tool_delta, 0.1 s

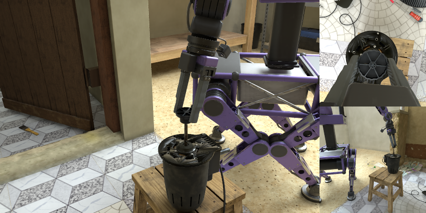R 50 295 582, -23 96 -16, -55 0 83, 47. Camera 853, -1 43 90, 100 3 0

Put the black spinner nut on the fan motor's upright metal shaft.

R499500503500500500490
